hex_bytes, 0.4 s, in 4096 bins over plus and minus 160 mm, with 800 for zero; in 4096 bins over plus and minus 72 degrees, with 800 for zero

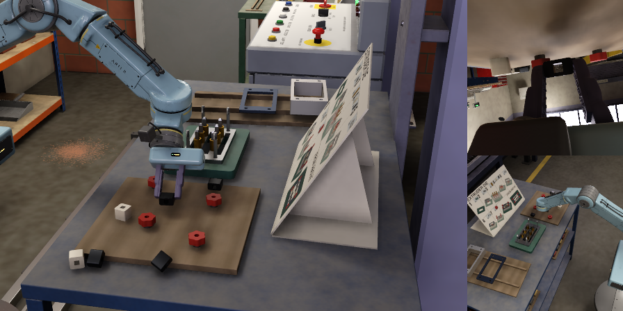R -139 567 1036, -6 70 -71, 100 0 -9, 27. Base. Camera 615, 0 43 90, 100 0 0

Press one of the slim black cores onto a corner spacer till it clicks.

92784E4467F6AFB837FF9800800800
